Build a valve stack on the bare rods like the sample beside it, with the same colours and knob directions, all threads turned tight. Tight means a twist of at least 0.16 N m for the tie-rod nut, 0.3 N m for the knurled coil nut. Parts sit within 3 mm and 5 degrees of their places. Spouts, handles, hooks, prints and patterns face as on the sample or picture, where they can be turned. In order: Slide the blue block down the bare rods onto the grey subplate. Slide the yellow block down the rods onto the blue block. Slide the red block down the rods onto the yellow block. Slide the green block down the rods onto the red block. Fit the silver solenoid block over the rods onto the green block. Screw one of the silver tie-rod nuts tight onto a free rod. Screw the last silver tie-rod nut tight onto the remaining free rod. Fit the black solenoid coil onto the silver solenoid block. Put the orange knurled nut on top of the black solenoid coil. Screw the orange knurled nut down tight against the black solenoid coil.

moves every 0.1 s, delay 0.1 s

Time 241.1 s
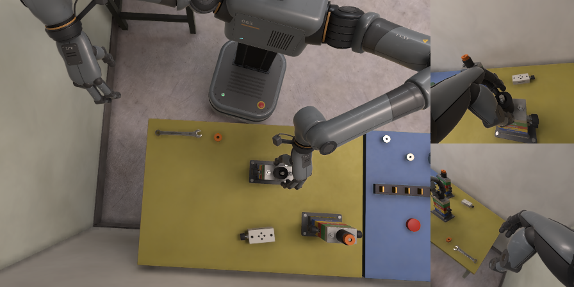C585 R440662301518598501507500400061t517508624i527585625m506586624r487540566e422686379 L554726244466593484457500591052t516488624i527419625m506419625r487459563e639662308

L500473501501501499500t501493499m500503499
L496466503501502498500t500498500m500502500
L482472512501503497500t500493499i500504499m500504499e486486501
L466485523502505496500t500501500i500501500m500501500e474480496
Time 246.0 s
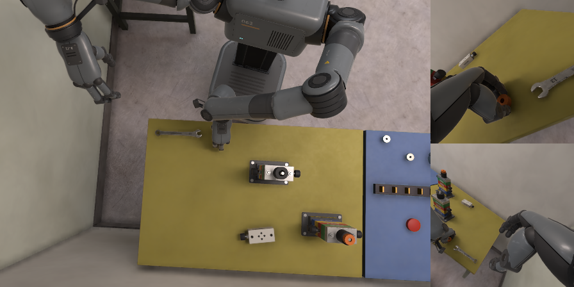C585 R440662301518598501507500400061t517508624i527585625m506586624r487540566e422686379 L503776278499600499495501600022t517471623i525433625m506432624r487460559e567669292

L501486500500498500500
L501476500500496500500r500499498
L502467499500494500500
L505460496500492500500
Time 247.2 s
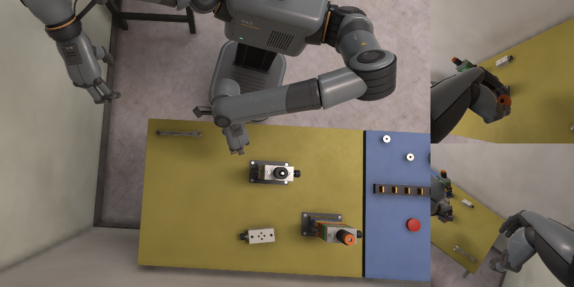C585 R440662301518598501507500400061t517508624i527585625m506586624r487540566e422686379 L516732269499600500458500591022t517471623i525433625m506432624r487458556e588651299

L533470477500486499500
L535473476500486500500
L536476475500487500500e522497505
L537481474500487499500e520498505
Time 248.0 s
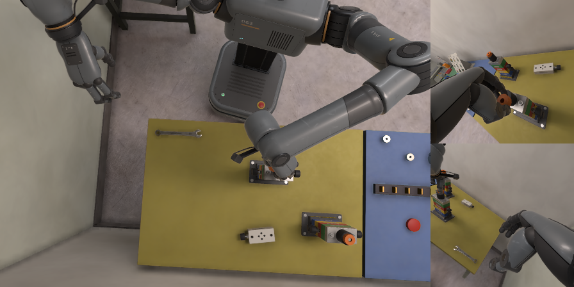C585 R440662301518598501507500400061t517508624i527585625m506586624r487540566e422686379 L546712248499600500426499567022t517471623i525433625m506432624r487458556e607649302

L513505491499495499500
L507506496499497500500
L503504499
L501502500500499500500
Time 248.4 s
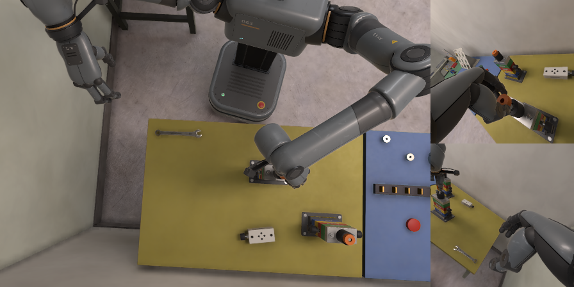C585 R440662301518598501507500400061t517508624i527585625m506586624r487540566e422686379 L553713243499600500421500561022t517471623i525433625m506432624r487458556e610650301

hold
hold
hold
hold
hold
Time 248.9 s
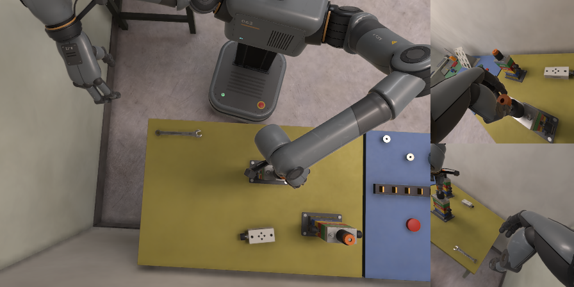C585 R440662301518598501507500400061t517508624i527585625m506586624r487540566e422686379 L553714243499600500420500560022t517471623i525433625m506432624r487458556e610650301

L500502501
L499504502
L499505502
L500505501
L500505501
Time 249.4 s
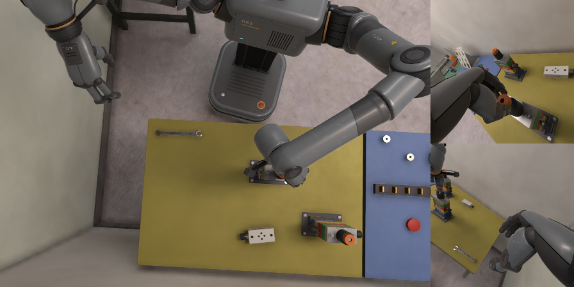C585 R440662301518598501507500400061t517508624i527585625m506586624r487540566e422686379 L553715244499600500420500560022t517471623i525433625m506432624r487458556e610651300

L500505500
L500504500
L500504500
L500504500
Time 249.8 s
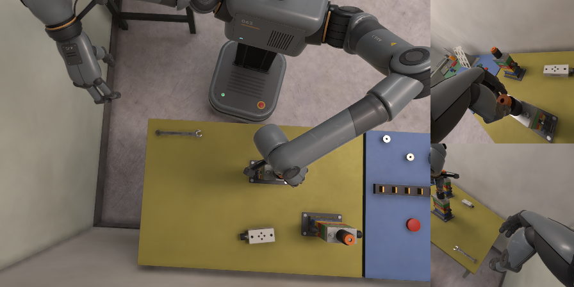C585 R440662301518598501507500400061t517508624i527585625m506586624r487540566e422686379 L553718244499600500420500560022t517471623i525433625m506432624r487458556e610651300

L500504500
L500503500
L500502500
hold
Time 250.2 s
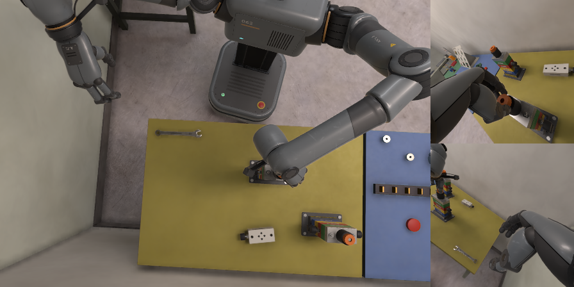C585 R440662301518598501507500400061t517508624i527585625m506586624r487540566e422686379 L553719244499600500420500560022t517471623i525433625m506432624r487458556e610652299

L500500500
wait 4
L500501500
hold
hold
L499501500500506500500
L499501500500511500500
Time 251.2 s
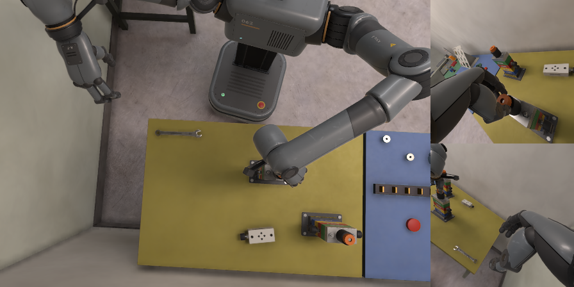C585 R440662301518598501507500400061t517508624i527585625m506586624r487540566e422686379 L553720244500600499420500560022t517471623i525433625m506432624r487458556e610652299

L500501500501513500500
L500501500501516500500
L499501500501530501500e527502509
L499501500500543501500
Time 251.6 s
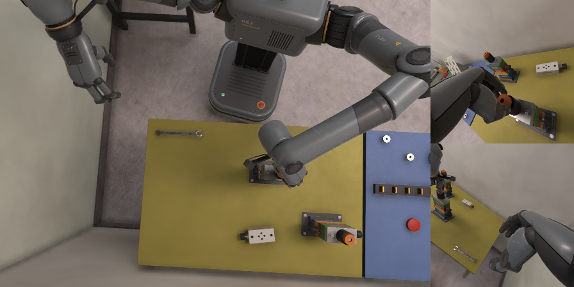C585 R440662301518598501507500400061t517508624i527585625m506586624r487540566e422686379 L553720244500600500438500578022t517471623i525433625m506432624r487458556e618652302

L500501500500540501500
L500501500500530500500t504473490i499516495m500515494r500499500
L499501500500516500500t501491498i500506499m500505499
L499501500500505500500t499500500i500499500m500499500r500501500
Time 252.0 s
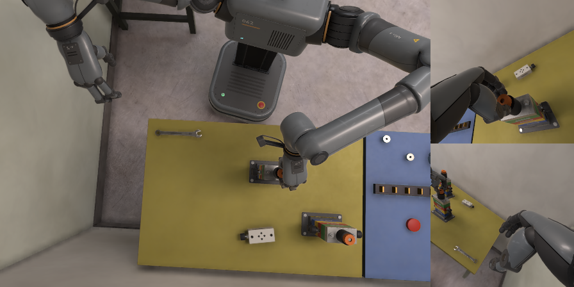C585 R440662301518598501507500400061t517508624i527585625m506586624r487540566e422686379 L553720244500600499483501598022t517472623i525433625m506433624r486458556e629656305

Lt500501500i500499500m500498500r500501500
L499501500t500501500i500498500m500498500
Lt500501500i500498500m500498500
Lt500506500i501494500m500494500r500500502
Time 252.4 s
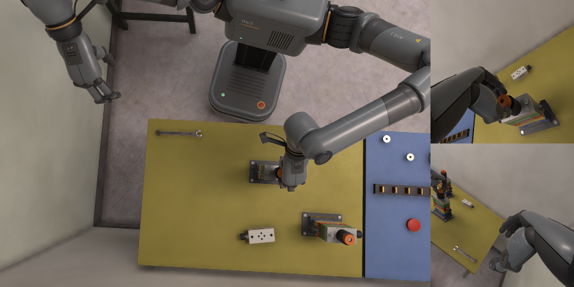C585 R440662301518598501507500400061t517508624i527585625m506586624r487540566e422686379 L553720244500600499487501599027t517474624i526431625m506430624r487458556e631657305

Lt500507500i500495500m500493500r500501505
Lt500505500i500498500m500496500r500501507
Lt500501500m500501500r500501506
L499500499m500503500r500500505
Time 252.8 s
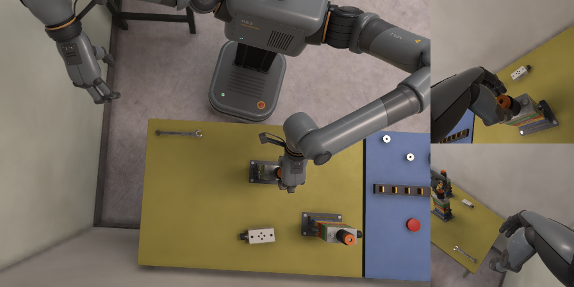C585 R439662301518598501507500400061t517508624i527585625m506586624r487540566e422686379 L553720244500600499487501599038t517480624i526426625m506424625r487459562e630657305

L490500491r500500503
L485501485r500500502
L509501491
L536500503e532508517
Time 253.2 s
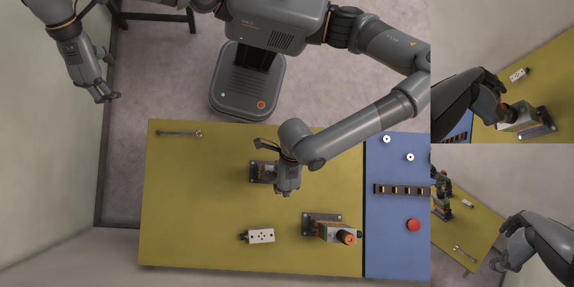C585 R439662301518598501507500400061t517508624i527585625m506586624r487540566e422686379 L549720240500600500487500599036t517480624i526427625m506427624r487460566e626656302

L538500518e534507522
L522500524t496493499
L492500514t499497500
L467501500t500499500
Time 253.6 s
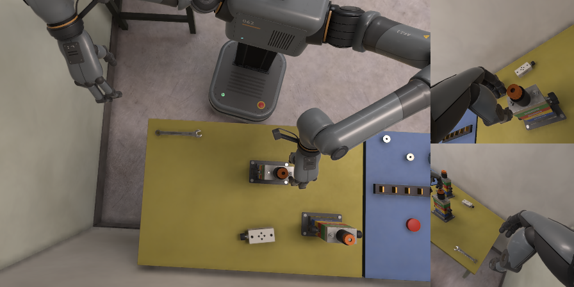C585 R441662301517598501507499400061t517508624i527585625m506586624r487540566e422686379 L561720248499600499487501599036t517480624i526427625m506427624r487460566e638659309

L456501495
R496501500 L458501497501501500500i500505499
R499499503 L480500490
L508499480e500502498
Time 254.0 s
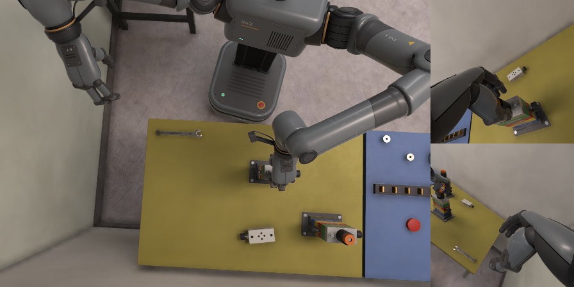C585 R439662300518598501507500400061t517508624i527585625m506586624r487540566e422686379 L545720245500600500487500599036t517479624i526427625m506426625r487460566e625655303

R503499500 L534500486
R503500498 L548500501
L538500517
R503499500 L519500523t496494499
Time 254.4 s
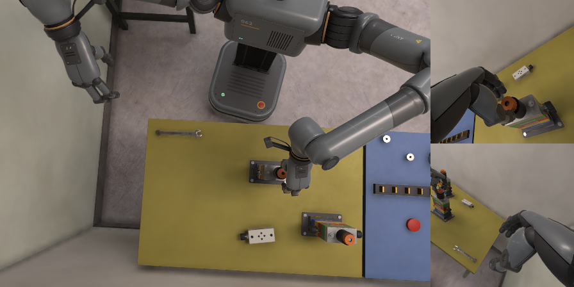C585 R439662301518598501507500400061t517508624i527585625m506586624r487540566e422686379 L558720242500600500487500599039t518483624i526427624m506427625r487460566e632658306

L490500515
R497501500 L467500501e471487487
L457501495e461485483
L458501496
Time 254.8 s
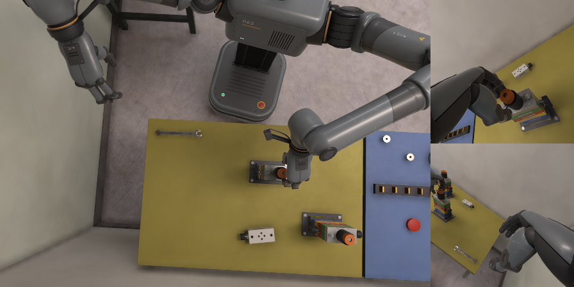C585 R440662300517598501507500400061t517508624i527585625m506586624r487540566e422686379 L553720246500600500486500599038t516479623i526423625m506426625r487460566e633657307

L479500489
L507499481
L534499487
L548500500
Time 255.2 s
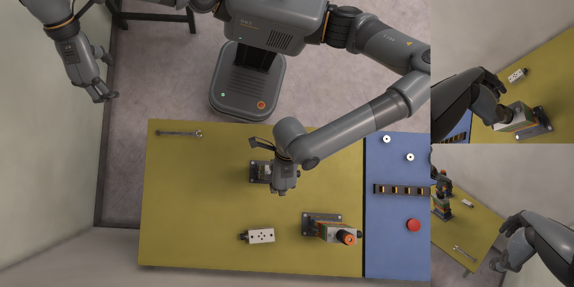C585 R439662301518598501507499400061t517508624i527585625m506586624r487540566e422686379 L548720241500600500487500599035t516479623i526427624m506427625r487460566e624655302

R502499500 L538500516t499499500
R502499500 L519501524
L490500515e494493502
L467500501
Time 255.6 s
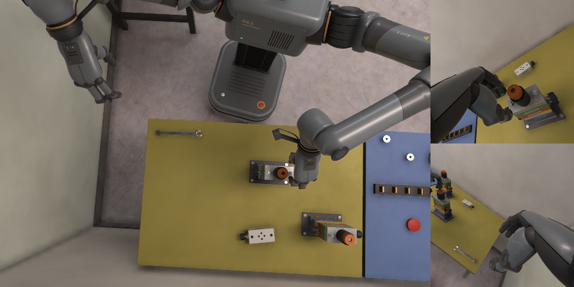C585 R441662301517598501507500400061t517508624i527585625m506586624r487540566e422686379 L561720248499600500487500599036t517480624i526427624m506427625r487460566e638660309

L457500495
L459501497
R497500503 L486500498
L515499496
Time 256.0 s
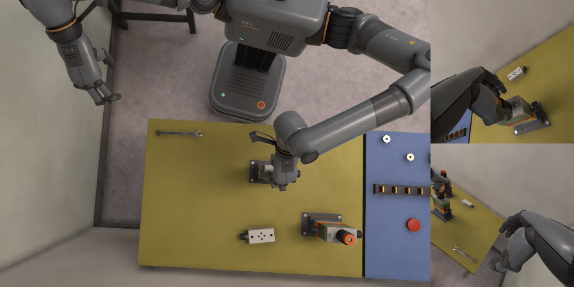C585 R439662300518598501507500400061t517508624i527585625m506586624r487540566e422686379 L546720246500600500487500599036t517479624i526427624m506426625r487460566e625655303

R504498501 L524499495
L518500496
hold
L499500500
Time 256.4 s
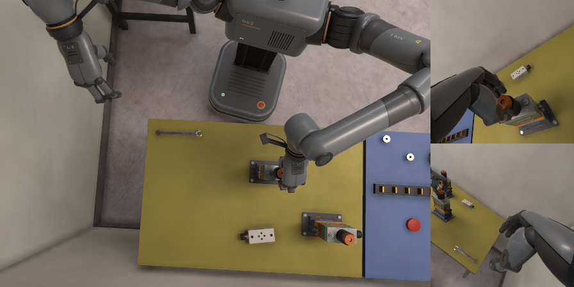C585 R440662301517598501507500400061t517508624i527585625m506586624r487540566e422686379 L554720244499600500487500599036t517479624i526427624m506427625r487460566e630657305

hold
R500500500
hold
hold
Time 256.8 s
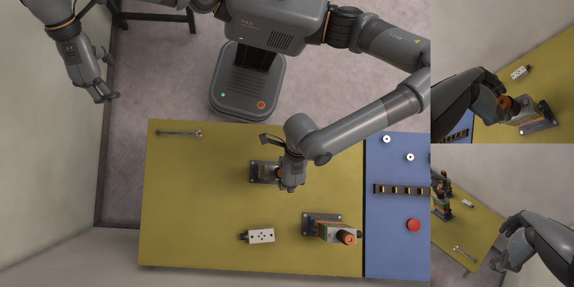C585 R440662301518598501507500400061t517508624i527585625m506586624r487540566e422686379 L553720244500600500487500599036t517479624i526427624m506427625r487460566e631657305

L501500500
hold
hold
hold
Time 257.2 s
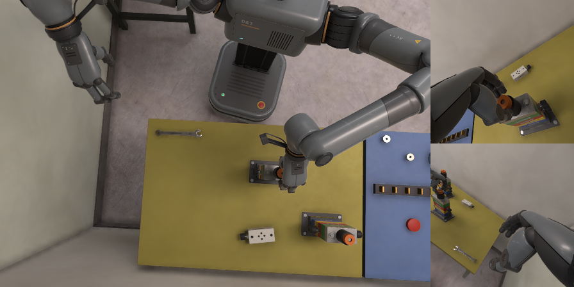C585 R440662301518598501507500400061t517508624i527585625m506586624r487540566e422686379 L553720244500600500487500599036t517479624i526427624m506427625r487460566e631657305

L490500492
L484500487e481495491
L508501493e504500503
L536500503
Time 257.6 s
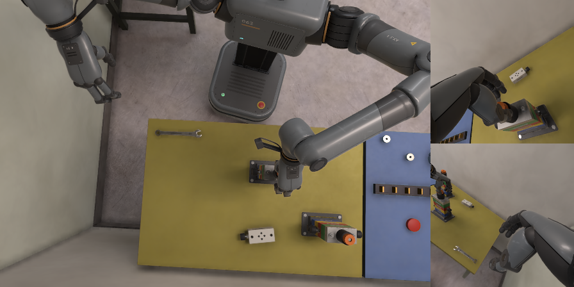C585 R440662301518598501507500400061t517508624i527585625m506586624r487540566e422686379 L550720241500600500487500599036t517480624i526427624m506427625r487460566e627656303

L538500517
L523500523t496494499
L492501514t499498500
L466500501
